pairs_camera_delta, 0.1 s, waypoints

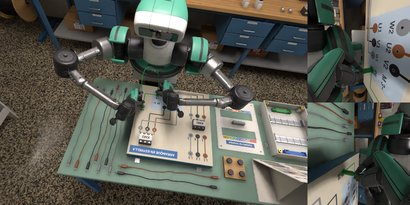R -62 -6 936, 59 16 80, -43 -78 46, 0, tips 11 42 123, 17 51 125, 7 44 65, -10 41 58, -22 41 52. L 27 -62 990, -63 1 77, -56 68 -47, 0, tips 10 -40 124, 16 -55 126, 6 -45 63, -10 -42 56, -22 -42 51. Base. Camera 875, 7 -55 -83

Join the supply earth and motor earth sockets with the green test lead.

R: position x=+0 y=+1 z=-4 rotation rx=-0.1 ry=+0.1 rz=+0.0 grip=+12 thumb thumb_x=+5 thumb_y=-15 thumb_z=+1 index index_x=-2 index_y=+16 index_z=+0 middle middle_x=+0 middle_y=+0 middle_z=+6 ring ring_x=+0 ring_y=+0 ring_z=+7 little little_x=+1 little_y=-2 little_z=+7 | L: position x=-2 y=+7 z=+6 rotation rx=-0.5 ry=-0.1 rz=-0.7 grip=+1 thumb thumb_x=+7 thumb_y=-22 thumb_z=-9 index index_x=+5 index_y=+25 index_z=-11 middle middle_x=+0 middle_y=+0 middle_z=+0 ring ring_x=+0 ring_y=+0 ring_z=+0 little little_x=+1 little_y=+1 little_z=+1 | base forward=+0 left=-1 turn_left=+0.0
